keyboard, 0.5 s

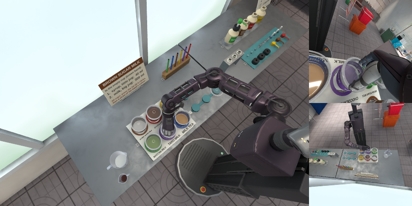R 107 1018 258, 0 100 0, 7 0 -100, 61, tips 12 1 106, 17 75 108, 3 73 105, -11 79 102, -23 79 90. Base. Camera 1186, 2 93 38, 100 -2 0

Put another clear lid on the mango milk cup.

> d50 r21 w68 e8 z20 thumb 0 -23 -8 index 1 17 -8 middle 0 17 -5 ring 0 17 -4 little -1 14 -10
